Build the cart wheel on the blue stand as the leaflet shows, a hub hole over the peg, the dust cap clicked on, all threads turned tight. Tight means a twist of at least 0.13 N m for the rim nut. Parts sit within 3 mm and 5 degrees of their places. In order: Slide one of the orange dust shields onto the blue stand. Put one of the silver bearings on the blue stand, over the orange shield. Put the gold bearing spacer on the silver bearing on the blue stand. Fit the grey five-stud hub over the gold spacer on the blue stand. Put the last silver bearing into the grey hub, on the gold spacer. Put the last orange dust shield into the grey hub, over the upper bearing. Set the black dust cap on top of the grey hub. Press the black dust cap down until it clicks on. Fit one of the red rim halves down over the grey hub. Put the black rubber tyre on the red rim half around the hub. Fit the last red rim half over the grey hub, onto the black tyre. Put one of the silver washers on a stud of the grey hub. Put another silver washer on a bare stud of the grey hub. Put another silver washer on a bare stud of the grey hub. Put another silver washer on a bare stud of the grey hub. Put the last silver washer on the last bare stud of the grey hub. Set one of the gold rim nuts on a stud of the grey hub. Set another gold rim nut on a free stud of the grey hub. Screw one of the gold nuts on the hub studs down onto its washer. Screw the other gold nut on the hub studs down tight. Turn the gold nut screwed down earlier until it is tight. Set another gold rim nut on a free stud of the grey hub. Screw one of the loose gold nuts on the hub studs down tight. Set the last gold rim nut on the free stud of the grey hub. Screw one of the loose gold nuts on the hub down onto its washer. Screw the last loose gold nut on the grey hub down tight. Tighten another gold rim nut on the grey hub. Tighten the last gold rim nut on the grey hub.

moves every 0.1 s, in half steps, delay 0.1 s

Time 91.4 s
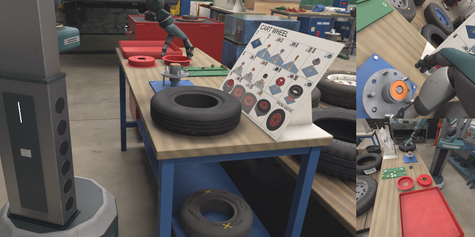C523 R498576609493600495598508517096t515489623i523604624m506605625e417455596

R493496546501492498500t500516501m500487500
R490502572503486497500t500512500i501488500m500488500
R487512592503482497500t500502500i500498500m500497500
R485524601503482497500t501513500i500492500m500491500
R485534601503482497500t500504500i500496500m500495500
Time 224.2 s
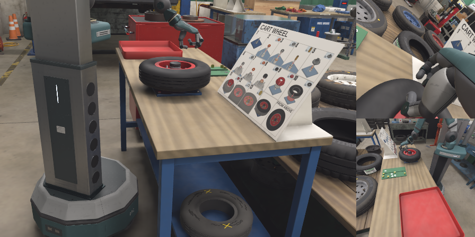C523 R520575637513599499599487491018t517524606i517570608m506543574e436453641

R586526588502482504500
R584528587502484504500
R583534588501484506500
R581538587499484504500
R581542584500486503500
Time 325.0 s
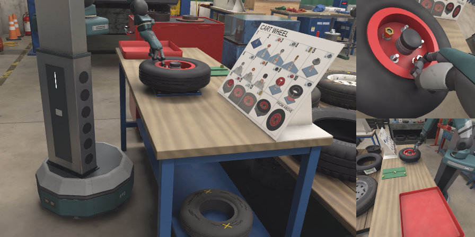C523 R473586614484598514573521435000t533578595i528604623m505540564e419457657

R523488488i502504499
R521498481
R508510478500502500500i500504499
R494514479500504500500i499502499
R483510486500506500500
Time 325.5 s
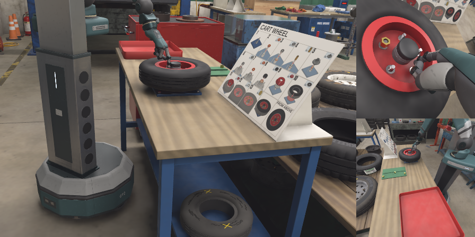C523 R477586610484598514573521435000t533578595i530610622m505540564e420459655

R478504492i498500500
R476502498500504500500i497498501
R475502505
R480500512i498495502
R485500519500498500500i499494502
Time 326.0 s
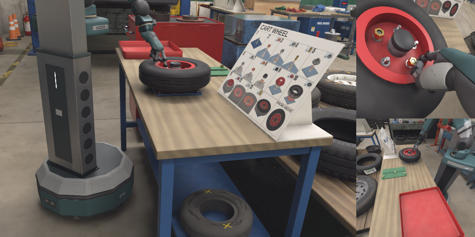C523 R472587609485598514571521433000t533578595i528614620m505540564e418458655

R494500521i501493503
R502500523500496500500
R512500520500494500500
R520500516
R525492507500494500500i503499500
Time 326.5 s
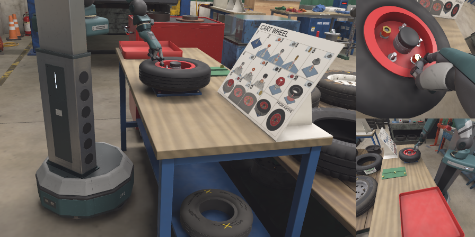C523 R472587613485598514573520434000t533578595i527606623m505540564e419457656

R525484497i503503499
R523486488500498500500i502504498
R520498482i501503499
R508510478500502500500i500503499
R494514479500504500500i499503499
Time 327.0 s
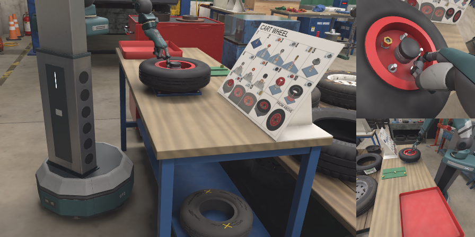C523 R477585611484598513574521436000t533578595i530607622m505540564e420459655

R481510485500506500500
R478506492i498500500
R476502498500504500500
R479500504i499496501
R485500506i499495502
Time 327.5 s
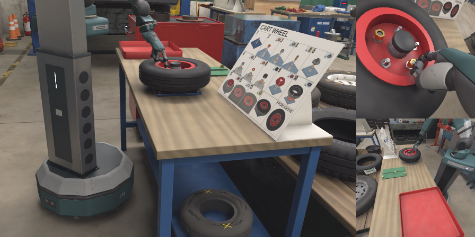C523 R473587609485598514571520433000t533578595i529614620m505540564e419459654

Ri500494502
hold
Ri501496502
Ri502498501
R498498509
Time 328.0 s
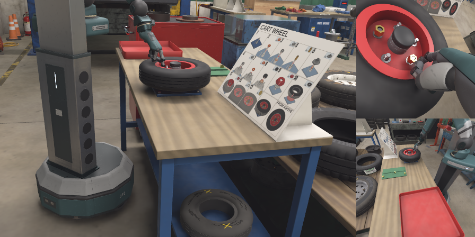C523 R471587609485598514571521433000t533578595i527607622m505540564e418458654

R495498516i502500500
R496498520500498500500i502501499
R504500521500496500500i502502499
R513500519500494500500
R520498514500494500500i502503499
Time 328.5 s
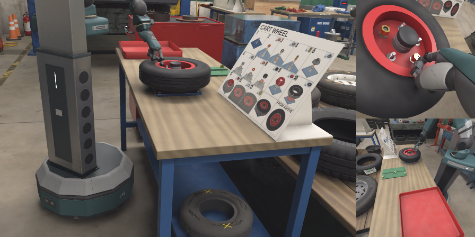C523 R471587612485598514572521434000t533578595i528607622m505540564e418457656

R523490503500496500500
R523484493i501504499
R524488486i501506498
R520500482i499503499
R506510479500502500500i499500500
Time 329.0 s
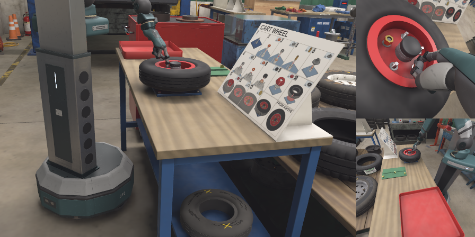C523 R477585612485598514574521436000t533578595i530610621m505540564e420458656

R494514479500504500500
R484510485500504500500i499499500
R478504492500504500500
R476502498500504500500
R477500507i499496502
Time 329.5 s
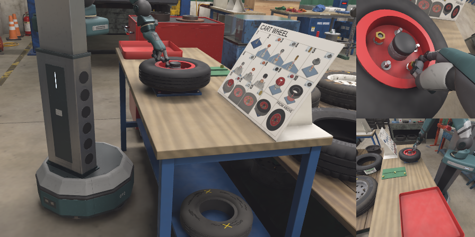C523 R474587609485598514572521433000t533578595i529613620m505540564e419459654

R481500513i499496502
R485500519i500495502
R494500521500496500500i501493502
R502500523i502494502
R513500519500494500500
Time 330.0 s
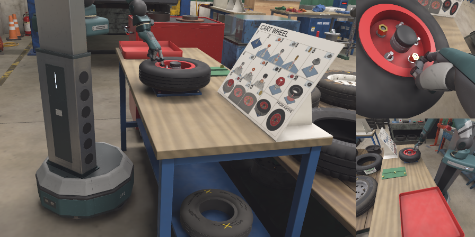C523 R470587612485598514572520433000t533578595i526609621m505540564e418457656

R520498516500494500500i503498501
R523492506i501501500
R525484497500496500500i501503499
R526488487500498500500
R520498482i500506498
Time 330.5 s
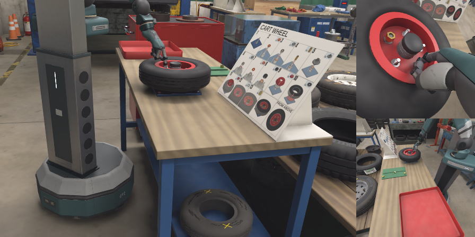C523 R475585613484598513574520436000t533578595i529606623m505540564e419458657

R506510479500504500500i499503499
R494514479500504500500
R484510485500506500500
R478506489i499498501
R476502498500504500500
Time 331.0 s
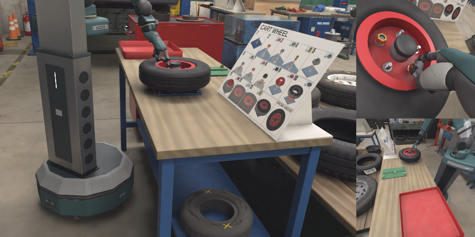C523 R475587609485598514572521434000t533578595i529612620m505540564e420460654

R477500507
R481500513i499495502
R486500517
R495500522500496500500i501494502
R502500523500494500500i502495501
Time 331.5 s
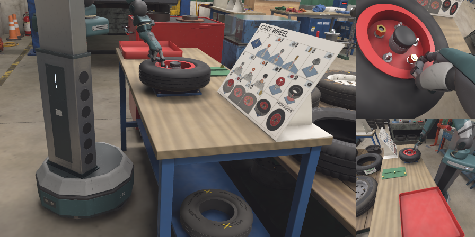C523 R471587611485598514571521433000t533578595i527610621m505540564e418458655

R512500520500494500500i503497501
R520498516500494500500
R523490506i501501500
R524484496500496500500i501503499
R526488487500498500500
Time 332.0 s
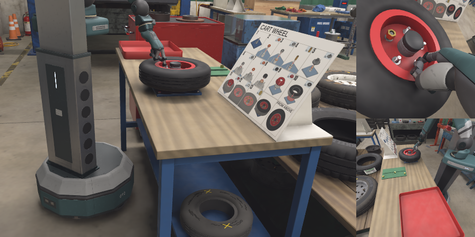C523 R473587614484598514574521435000t533578595i528604623m505540564e419458657

R521498481i500505498
R508508478500504500500
R494514479500506500500
R484512485
R479506491500504500500i499499501
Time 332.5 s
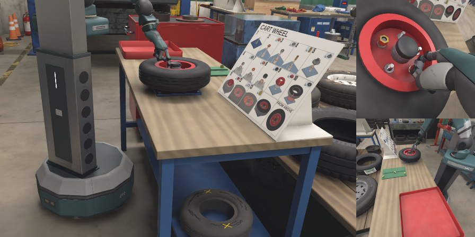C523 R476587609485598514573521434000t533578595i530611620m505540564e420460654

R476502498500504500500i499498501
R477500507
R480500512i499495502
R485500519i499494502
R495500522500496500500i501493503
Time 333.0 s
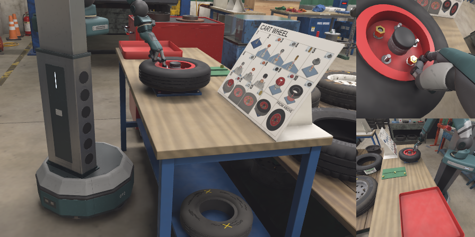C523 R471587610485598514571521433000t533578595i527613620m505540564e418458655

R504500524
R513500519500494500500
R520498516500494500500
R523490506
R524484496500496500500
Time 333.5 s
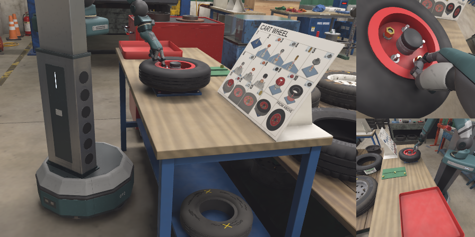C523 R473587614485598514573521435000t533578595i528605623m505540564e419458657

R524488486500498500500
R520498482i501506497
R508508478500504500500i500503499
R492514478i500504498
R483512483500506500500
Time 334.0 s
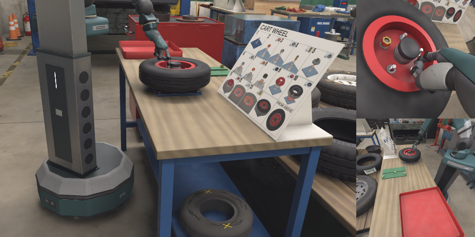C523 R477586610484598514573521435000t533578595i530609621m505540564e421460655

R478506489i498500500
R476502498500504500500i498498501
R478500505
R485500506
Ri500495502
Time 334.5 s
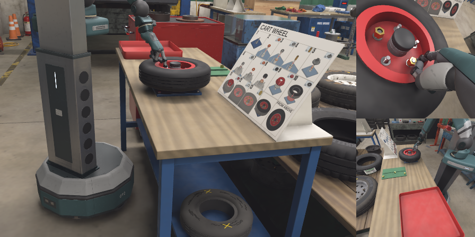C523 R472587609485598514571520433000t533578595i528614620m505540564e419459654

Ri500494502
Ri501494502
R500498503
R498498509
R495498516
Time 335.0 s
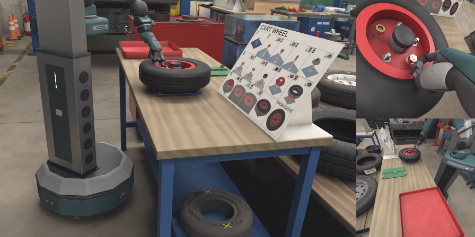C523 R471587609485598514571521433000t533578595i528607622m505540564e418458654

R495500522500498500500i502500500
R502500523500496500500
R513500519500494500500i503501500
R520498514500494500500i502502500
R522492505500496500500
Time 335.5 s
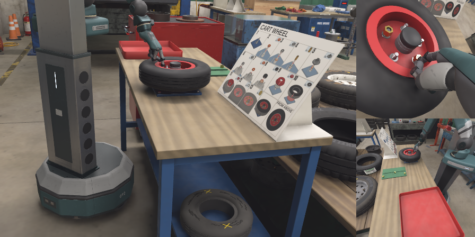C523 R471587613485598514573521434000t533578595i529606622m505540564e418457656

R525484495i501503499
R524488486i500504498
R520498482
R508510478500502500500i499501499
R493514477500504500500
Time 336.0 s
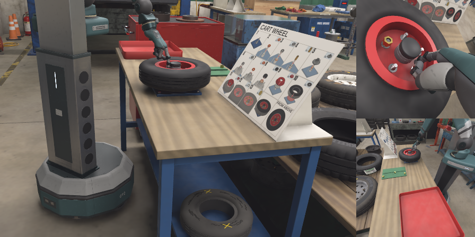C523 R477585611484598514574521436000t533578595i530610621m505540564e421459655

R483510483500506500500i499500500
R478504492
R476502501500504500500
R475502505
R480500512
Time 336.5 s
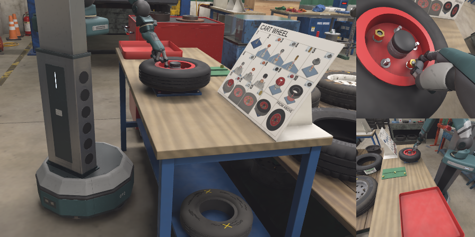C523 R473587609485598514571521433000t533578595i529614620m505540564e419459654

R485500519500498500500i500495502
R495500522500496500500
R504500524500494500500i501496502
R513500519500494500500i502498501
R521498515500494500500i503500500
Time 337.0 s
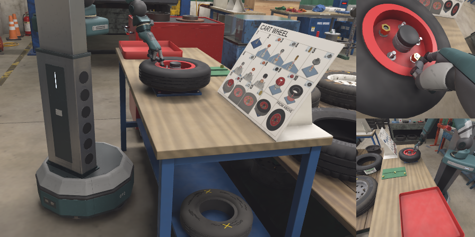C523 R471587613485598514572520434000t533578595i527607622m505540564e418458656

R523490506i502501500
R525484497
R524488486500498500500i501503499
R521498481i500504498
R508510478500502500500
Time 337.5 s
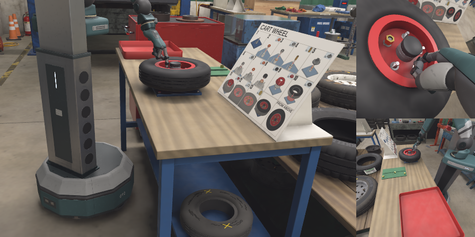C523 R476585613484598513574521436000t533578595i530607623m505540564e420458657

R494514479500506500500i499502499
R483510483500506500500
R478504489500504500500
R476502498500504500500
R477500507i499497501
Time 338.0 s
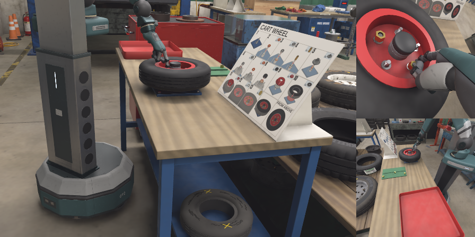C523 R474587608485598514572521434000t533578595i529613620m505540564e420459654

R480500512
R485500519i500495502
R494500523500496500500i501495502
R504500524i501496502
R514500521500494500500
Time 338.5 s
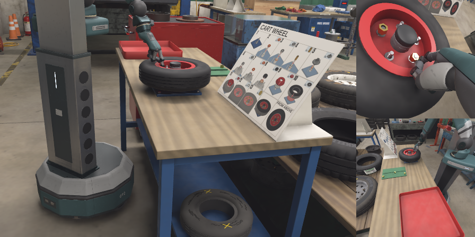C523 R470587611485598514571521433000t533578595i526610621m505540564e418458655

R520500516500494500500i503499501
R525492505500494500500i502501500
R525484495i501501499
R527486486i501505498
R521498481i501507497
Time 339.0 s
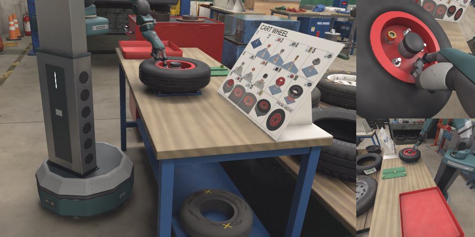C523 R475586613484598513574520436000t533578595i529605623m505540564e420458657

R508510478500502500500i500504498
R492514478500504500500
R483510483500506500500i499500500
R479504491500506500500
R477502499
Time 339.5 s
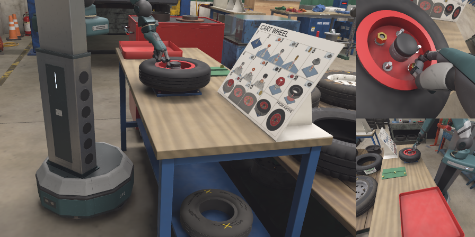C523 R475588608485598514572521434000t533578595i529612620m505540564e420460654

R477500507500502500500i499497502
R480500512
R485500519i500494502
R495500522500496500500i501496502
R504500524i502497501
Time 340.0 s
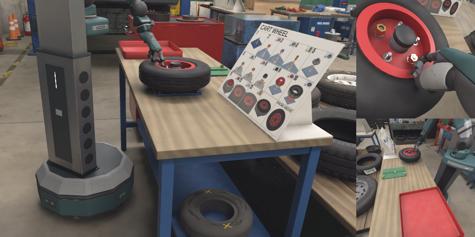C523 R470588611485598514571520433000t533578595i527610622m505540564e418458655

R512500520500494500500
R520500516502494501500
R528492507500494500500i504499500
R528484497500496500500
R526486487
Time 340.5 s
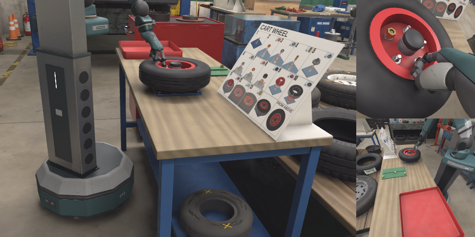C523 R474587614484598514574521436000t533578595i529604623m505540564e420458657

R520498482i500503499
R508510478500502500500i499504498
R495514478500504500500i499503499
R483512483500506500500i498503499
R478506489
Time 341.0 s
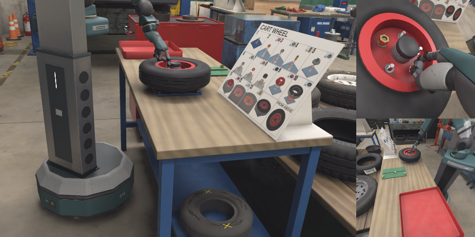C523 R476587609484598514573521435000t533578595i530611621m505540564e421460654

R476500498500504500500
R475498505i499498501
R480500512i499497501
R485500519
R495498522500498500500i501497501
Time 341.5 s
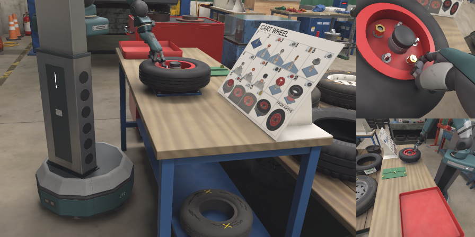C523 R471588610485598514571521433000t533578595i527611621m505540564e418458654

R499496523500496500500
R502486517
R501472511i503500500
R501460506i501501500
R500456503
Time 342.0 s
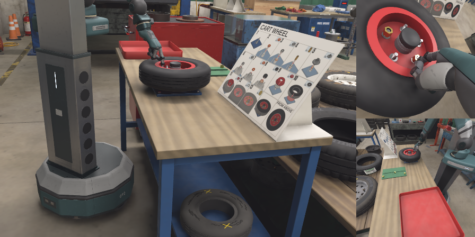C523 R470584614485598514572521434000t533578595i529608622m505540564e416455658

R502470501
R500488500
hold
hold
R509480505500498500500
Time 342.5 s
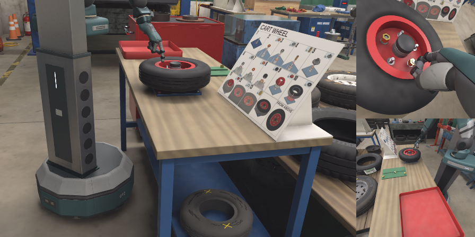C523 R470579614485598514572521434000t533578595i529609622m505540564e414453660

R524462512500494500500
R553460527500486500500
R574474542500482500500
R584500545500482500500
R577522542500484500500
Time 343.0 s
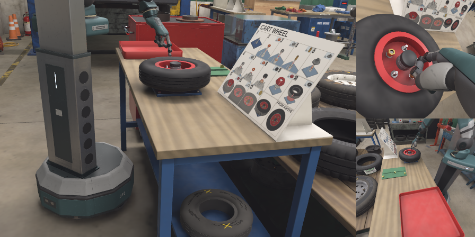C523 R482572620483598512579521442000t533578595i529609622m505540564e417453664

R553532530500488500500
R529532518
R511520509
R505508504
hold
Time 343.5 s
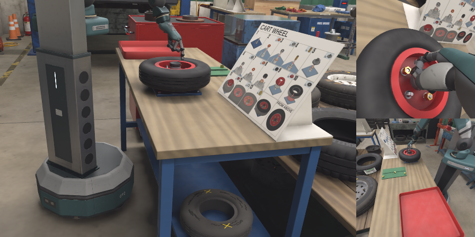C523 R491578625482598511582521447000t533578595i529609622m505540564e423457663

hold
R497518500
R497534500
R498538499
R496532499
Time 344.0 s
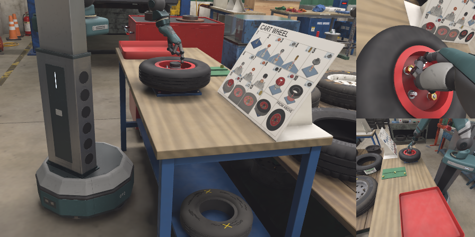C523 R491584625482598511582521447000t533578595i529609622m505540564e426459662

R487518497
R480508496500502500500i500501499
R476500498500504500500
R475500503
R477500509i499495502
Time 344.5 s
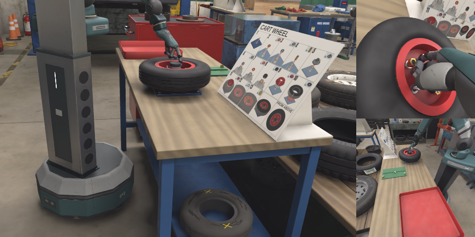C523 R487586624483598511581520446000t533578595i529615619m505540564e425459661

R482500516
R491500521500496500500
R499500523i501494502
R508500522502494501500i503496502
R518500520502494501500
